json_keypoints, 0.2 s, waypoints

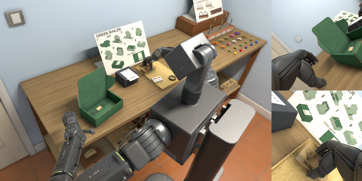R 625 -507 826, 1 0 -100, 100 -6 1, 53, tips 13 5 104, 17 70 105, 3 70 105, -11 70 102, -23 67 92. L 508 224 922, 45 -20 -87, -79 36 -50, 53, tips 12 -6 104, 18 -73 105, 3 -72 105, -10 -72 103, -23 -74 92. Base. Camera -147 551 1770, 47 -57 -67, -74 -67 5
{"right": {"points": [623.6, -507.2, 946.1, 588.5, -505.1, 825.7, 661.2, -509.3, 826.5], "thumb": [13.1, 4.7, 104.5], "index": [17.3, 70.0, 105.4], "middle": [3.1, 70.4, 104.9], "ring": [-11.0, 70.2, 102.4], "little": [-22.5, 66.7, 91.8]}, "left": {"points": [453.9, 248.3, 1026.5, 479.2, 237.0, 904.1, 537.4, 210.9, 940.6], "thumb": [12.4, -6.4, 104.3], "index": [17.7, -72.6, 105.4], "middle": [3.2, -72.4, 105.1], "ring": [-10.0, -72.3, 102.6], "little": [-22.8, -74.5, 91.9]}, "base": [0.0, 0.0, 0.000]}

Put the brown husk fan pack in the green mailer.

{"right": {"points": [623.9, -507.4, 1003.0, 595.1, -505.2, 883.0, 653.1, -508.5, 883.1], "thumb": [13.5, 22.6, 103.1], "index": [17.8, 61.8, 105.3], "middle": [3.3, 66.2, 104.1], "ring": [-10.8, 68.7, 102.4], "little": [-22.6, 66.7, 91.8]}, "left": {"points": [452.5, 248.7, 1027.1, 477.8, 237.5, 904.6, 536.2, 211.3, 941.4], "thumb": [12.4, -6.5, 104.3], "index": [17.4, -73.3, 104.7], "middle": [3.2, -72.7, 105.1], "ring": [-10.0, -72.4, 102.6]}, "base": [0.0, -0.1, 0.000]}
